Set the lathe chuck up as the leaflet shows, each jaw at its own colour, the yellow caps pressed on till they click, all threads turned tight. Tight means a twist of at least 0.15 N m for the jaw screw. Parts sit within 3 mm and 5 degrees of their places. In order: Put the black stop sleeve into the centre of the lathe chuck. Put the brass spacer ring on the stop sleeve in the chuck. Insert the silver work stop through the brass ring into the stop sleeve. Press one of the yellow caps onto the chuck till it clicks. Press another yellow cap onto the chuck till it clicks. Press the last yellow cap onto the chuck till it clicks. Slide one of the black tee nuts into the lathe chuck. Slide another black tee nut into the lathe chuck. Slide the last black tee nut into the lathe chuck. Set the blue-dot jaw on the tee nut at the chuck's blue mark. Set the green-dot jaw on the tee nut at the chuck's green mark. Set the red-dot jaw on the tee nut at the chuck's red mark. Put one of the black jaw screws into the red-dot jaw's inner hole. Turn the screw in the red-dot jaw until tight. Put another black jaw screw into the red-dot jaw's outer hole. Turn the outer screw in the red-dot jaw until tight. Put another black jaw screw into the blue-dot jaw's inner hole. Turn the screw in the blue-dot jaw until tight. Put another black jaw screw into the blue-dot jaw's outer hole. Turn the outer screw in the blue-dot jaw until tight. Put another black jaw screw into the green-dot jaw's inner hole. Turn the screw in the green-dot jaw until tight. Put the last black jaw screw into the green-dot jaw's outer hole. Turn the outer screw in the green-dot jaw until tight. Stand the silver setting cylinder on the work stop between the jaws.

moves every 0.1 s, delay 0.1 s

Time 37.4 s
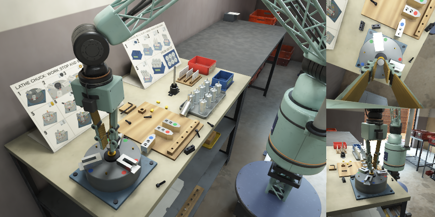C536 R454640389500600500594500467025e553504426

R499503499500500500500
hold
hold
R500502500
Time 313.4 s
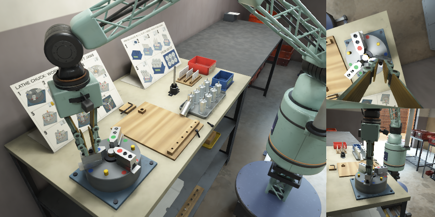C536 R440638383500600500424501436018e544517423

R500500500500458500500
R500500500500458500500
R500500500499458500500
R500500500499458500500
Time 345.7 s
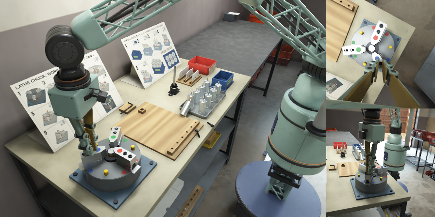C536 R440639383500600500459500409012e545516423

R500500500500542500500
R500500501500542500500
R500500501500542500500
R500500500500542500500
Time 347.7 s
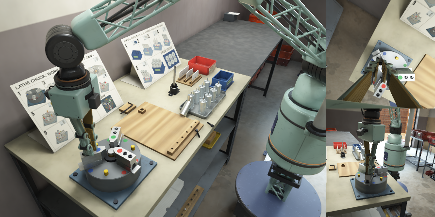C536 R440639383500600500536500593012e544516423

R500500500500542500500
R500500500500542500500
R501500500500542500500
R500500500500542500500
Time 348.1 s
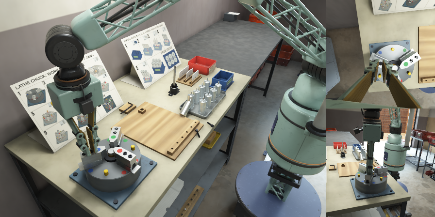C536 R440639383500600500583500555012e545516423

R500500499500542500500
R500500499500542500500
R500500500500543500500
R500500500500542500500
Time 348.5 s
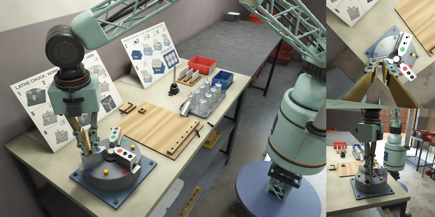C536 R440639383500600500600500497012e545516423

R500500500500542500500
R500500500500542500500
R500500500500542500500
R500500500500541500500
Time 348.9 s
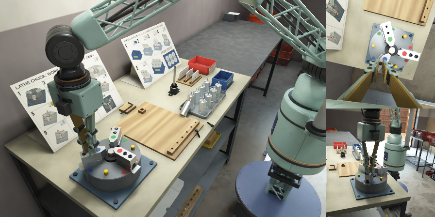C536 R440639383500600500580500440012e545516423

R500500500500528500500
R500500500500512500500
hold
hold
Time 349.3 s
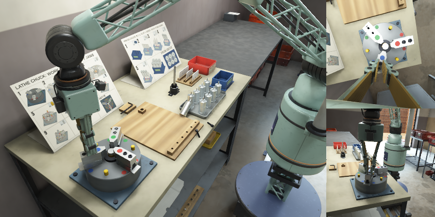C536 R440639383500600500556500417012e545516423

hold
hold
R500501500
hold
hold
R500501500500500500510
R500501500500500500506
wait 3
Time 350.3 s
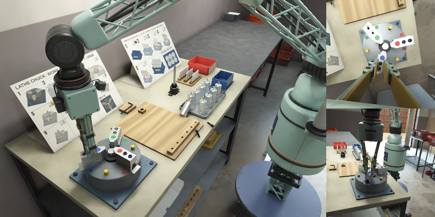C536 R440639383500600500556500417018e545516423

R500500500
R500499500500494500500
R500499500500478500500
R500499500500464500500
R500499500500458500500
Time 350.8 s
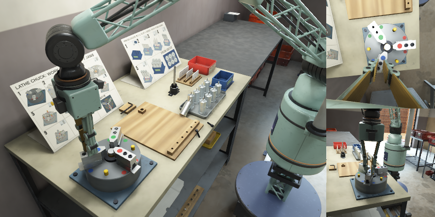C536 R440639383500600500577500436018e545516423

R500500500500458500500
R500500500500458500500
R500500500500458499500
R500500500500458499500
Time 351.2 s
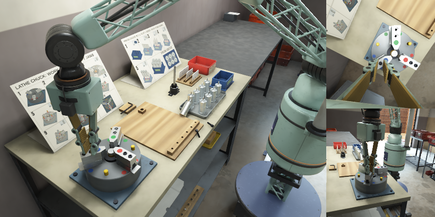C536 R440638383500600500600500492018e545516423

R500500500500458500500
R500500500500458500500
R500500500500458500500
R500501500500458500500
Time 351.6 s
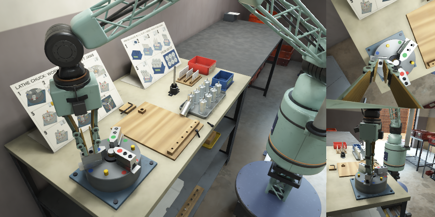C536 R440638383500600500586500552018e544517423

R500500500500458500500
R500499500500459500500
R500500500500458500500
R500500500500458500500
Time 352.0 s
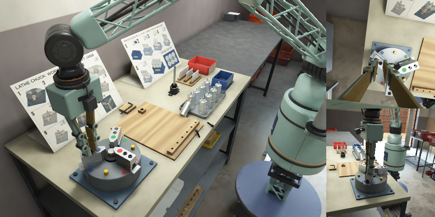C536 R440638383500600500540500592018e545516423

R500500500500458500500
R500500500500458500500
R500500500500458500500
R500500500500459500500
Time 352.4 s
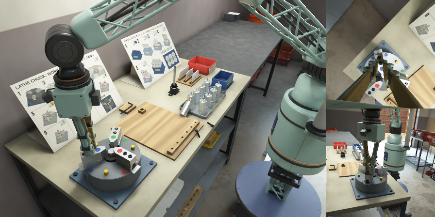C536 R440638383500600500480500598018e545516423

R500500500500459500500
R500500500500458500500
R500500500500458500500
R500500500500458499500
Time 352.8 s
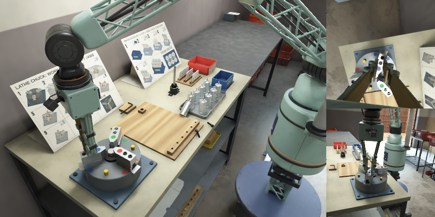C536 R440638383500600500427500568018e545516423

R500500500500458499500
R500500500500458500500
R500500500500458500500
R500500500500458500500
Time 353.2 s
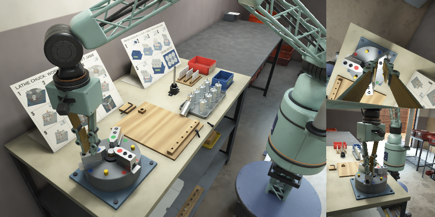C536 R440638383500600500401500514018e544517423

R500501500500458500500
R500500500499458500500
R500500500500458500500
R500500500500458500500
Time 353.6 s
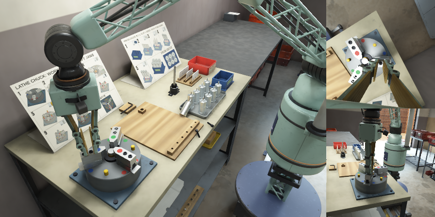C536 R440638383500600500411500454018e544517423

R501500499500458500500
R500500500500458500500
R500500500500458500500
R500500500500458500500
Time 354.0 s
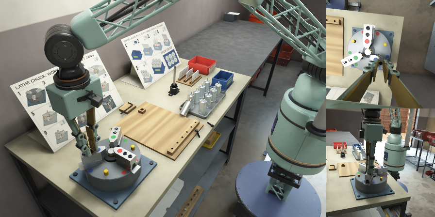C536 R440638383500600501455501411018e545517422

R500500500499459500500
R500500500499458500500
R500501501500467500500
R500502500500484500500
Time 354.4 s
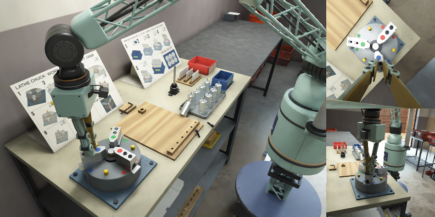C536 R440639383500600500510500400018e545516423

R500503500
hold
hold
R500502500500500500491
R500502500500500500491
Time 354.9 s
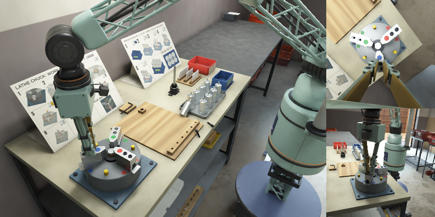C536 R440639383500600500514500401018e545516423

R500502500500501500482
hold
hold
hold
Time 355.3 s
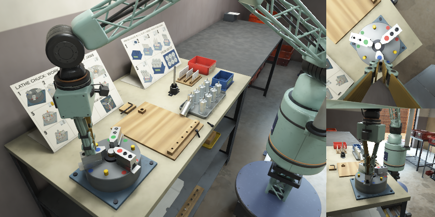C536 R440639383500600500513500401010e545516423

R499501500500503500500
R499501500500517500500
R500501500500533500500
R500501500500542500500
R500501500500543500500
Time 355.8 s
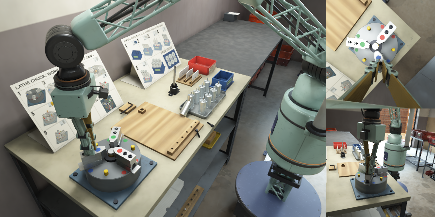C536 R440639383500600500482500402010e545516423

R500501500500543500500
R500501500500542500500
R500501500500542500500
R500501500500543500500
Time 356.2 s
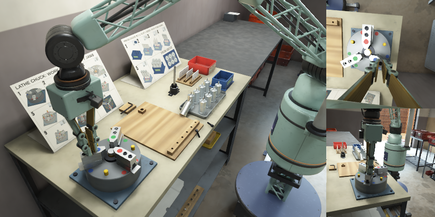C536 R440639383500600500433500426010e545516423

R500501500500543500500
R500501501500542500500
R500501501500542500500
R500501500500543500500
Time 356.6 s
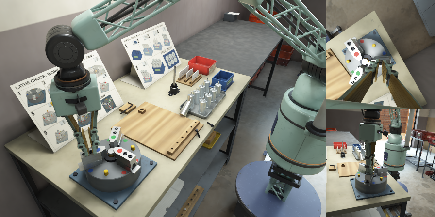C536 R440639383500600500401500486010e545516423

R500501500500543500500
R500501500500542500500
R500501501500542500500
R500501501500543499500
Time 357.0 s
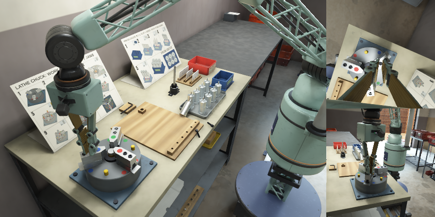C536 R440639383500600500412500547010e545516423

R500501500500543500500
R501501500500543500500
R501501500500543500500
R500501500500543499500
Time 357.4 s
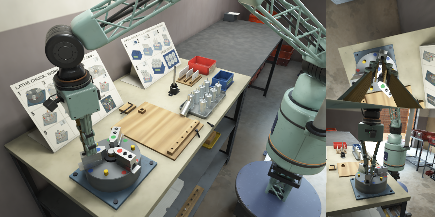C536 R440639383500600500455500589011e545516423

R499501500500543500500
R500501500500543500500
R500501500500543500500
R500501500500532500500
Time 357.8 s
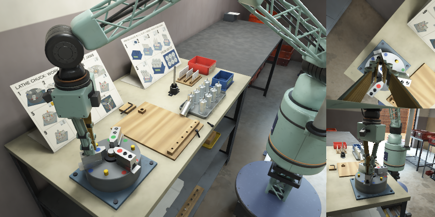C536 R440639383500600500517500599011e544516423

hold
R500501500500503500500
hold
hold
R500501500500511500500
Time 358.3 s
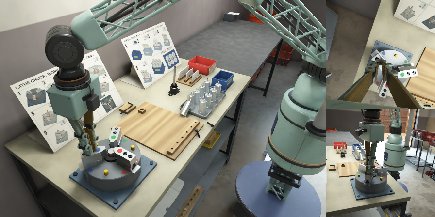C536 R440639383500600500536500593010e544517423

R500501500500528500500
R500501500500539500500
R500501500500543500500
R500501500500542500500
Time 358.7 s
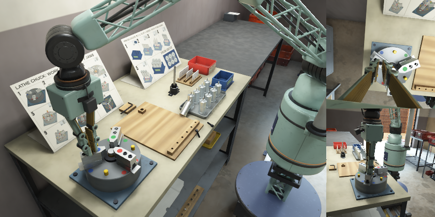C536 R440639383500600500564500577011e545516423

R500501500500534500500
R500501500500522500500
R500501500500516500500
R500501500500514500500
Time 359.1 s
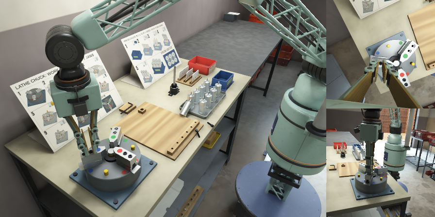C536 R440639383500600500593500536012e545516423

R500501500500514500500
R500501500500513499500
R500501500500514500500
R500501500500521500500
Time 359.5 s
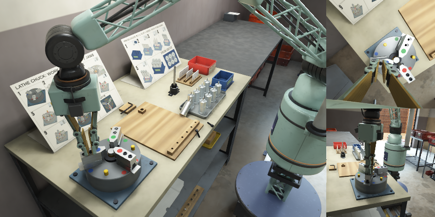C536 R440639383500600500599500515011e544517423

R500501500500531500500
R500501500500539499500
R500501500500543500500
R500501500500543500500
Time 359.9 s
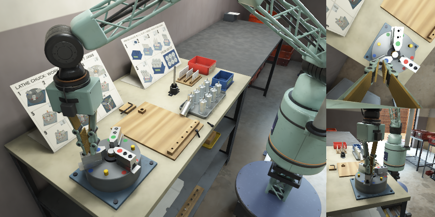C536 R440639383501600500595499469012e544517423

R500501500500533500500
R500501500500522500500
R500501500500516500500
R500501500500514500500
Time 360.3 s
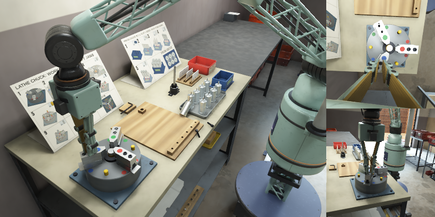C536 R440639383500600500573500432011e545516423

R500501500500513499500
R500501500500513500500
R500501500500513500500
R501501500500510500500
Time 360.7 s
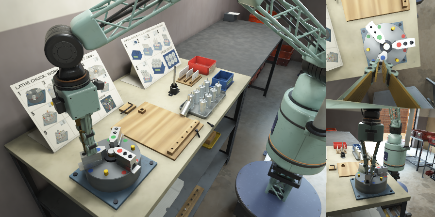C536 R440639383500600500560500420011e544517423

hold
hold
R500500500500500500500
hold
hold
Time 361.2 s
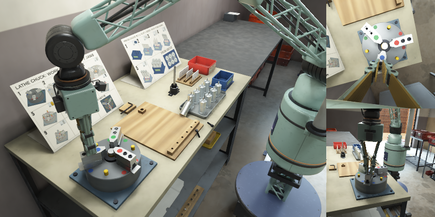C536 R440639383500600500552500415010e545516423

hold
hold
R500500500500500500510
R500500500500500500507
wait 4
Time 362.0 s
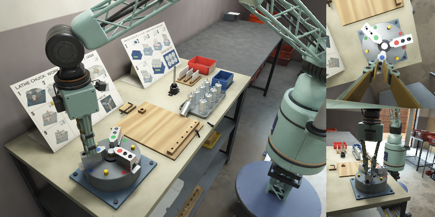C536 R440639383500600500552500415018e545516423

R500500500
R500499500
R500499500500492500500
R500499500500476500500
R500499500500463500500
R500500500500458500500
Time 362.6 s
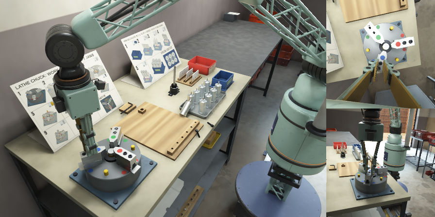C536 R440639383500600500570500428018e545516423

R500500500500458500500
R500500500500459500500
R500500500500459500500
R500500500500458500500
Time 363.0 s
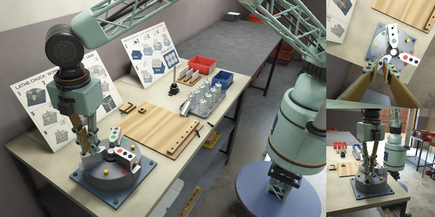C536 R440638383500600500598500481018e545516423

R500500500500458500500
R500500500500459500500
R500500500500459500500
R500500500500458500500
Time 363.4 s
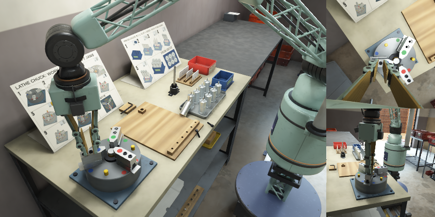C536 R440638383500600500591500541018e545516423

R500500500500458500500
R500500500500459500500
R500500500500459500500
R500500500500458500500
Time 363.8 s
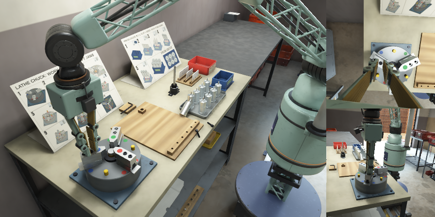C536 R440638383500600500551500586018e545516423

R500500500500458500500
R500500500500459500500
R500500500500459500500
R500500500500459500500
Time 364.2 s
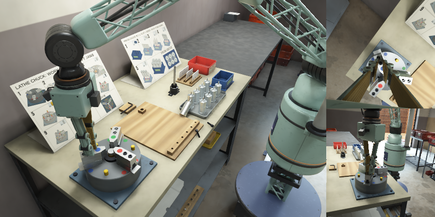C536 R440638383500600500493500600018e545516423

R500500500500459500500
R500500500500459500500
R500500500500458500500
R500501500500458500500
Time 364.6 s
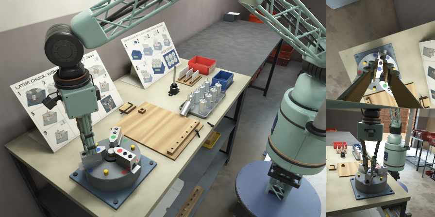C536 R440638383500600500437500577018e544516423

R500500500500459500500
R500500500500459500500
R500500500500459500500
R500500500500458500500
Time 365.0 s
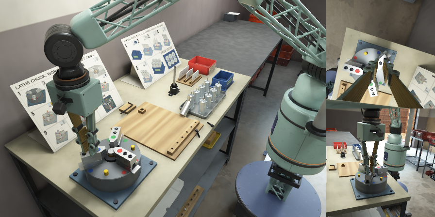C536 R440638383500600500406500535018e544517423

R500500500500459500500
R500501500500472500500
R500503500500489500500
hold
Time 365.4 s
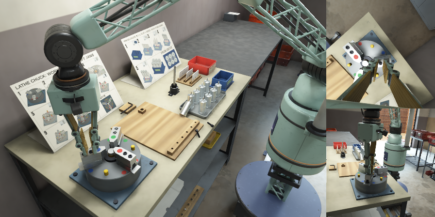C536 R440639383500600500402500479018e544517423

R501502500
R501502500500501500482
hold
R500502500
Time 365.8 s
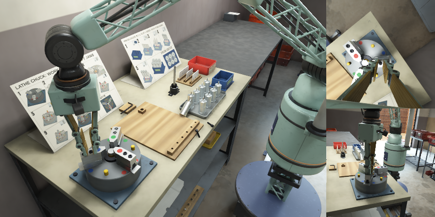C536 R440639383500600500402500480017e545516423

hold
hold
hold
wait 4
R500501500500517500500
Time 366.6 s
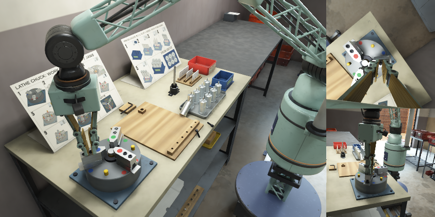C536 R440639383500600500402500480011e544517423

R500501500500533500500
R500501500500541500500
R500501500500542499500
R500500500500486500500
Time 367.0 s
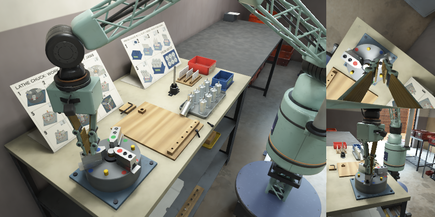C536 R440639383500600500403500524011e544517423

hold
hold
hold
R500500500500501500500
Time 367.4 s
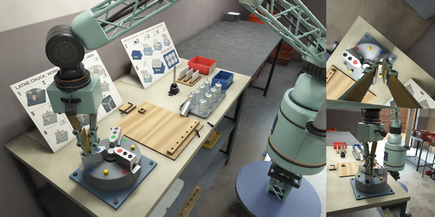C536 R440639383500600500400500504010e545516423

hold
R500501500
R500501500500506500500
R500501500500517500500
R500501500500521500500
R500501500500514500500
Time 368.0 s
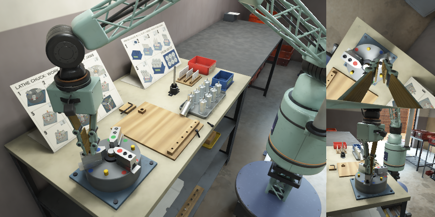C536 R440639383500600500402500519011e545516423

hold
hold
R500501500500501500510
R500501500500501500507
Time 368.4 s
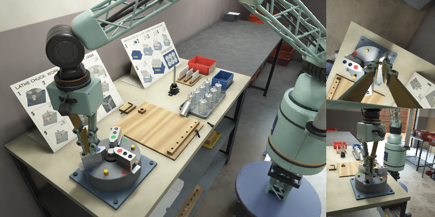C536 R440639383500600500403500525011e545516423

hold
hold
R500502499500500500500
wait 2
R502493503500501500500
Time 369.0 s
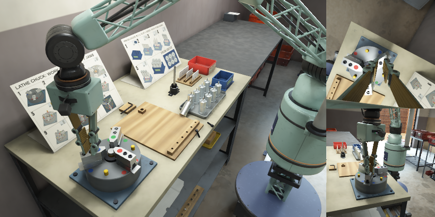C536 R440639383500600500403500526018e545516423

R507485508499502500526
R519479521498505501500
R530481532497508501500
R539487541496509501500
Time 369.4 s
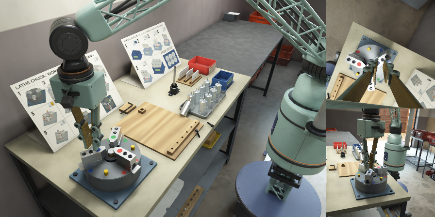C536 R445633389499600499405499531030e552504429

R542493545495510501500
R544498546496510500500
R543500546496510500500
R541507544497510500500
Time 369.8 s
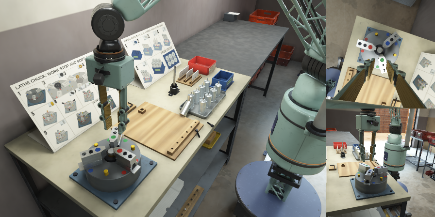C536 R463631407495600492410499544044e567485443

R538518540497510500500
R525537526499507499500
R512552512500504498500
R501556500
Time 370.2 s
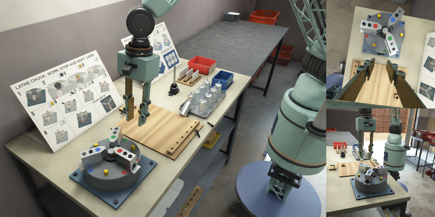C536 R476641421491599488416499555044e569482449

R498547496501501499500
R496531493
R495520493
R496509495
